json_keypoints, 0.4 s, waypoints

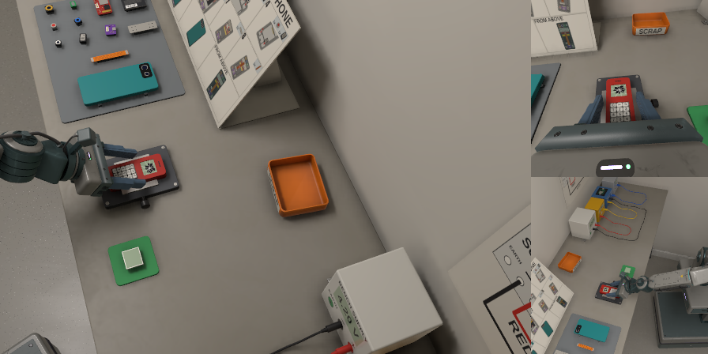R 611 147 40, 75 -25 -61, -32 -95 0, 60. Base. Camera 422 -360 975, 36 32 -88, 77 -63 9
{"arm": {"points": [520.7, 177.0, 112.8, 623.8, 184.8, 40.0, 598.5, 109.2, 39.7]}, "base": [0.0, 0.0, 0.000]}

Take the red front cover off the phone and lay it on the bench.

{"arm": {"points": [521.3, 177.1, 108.1, 624.4, 185.0, 35.3, 599.2, 109.4, 35.1]}, "base": [0.2, 0.0, 0.000]}
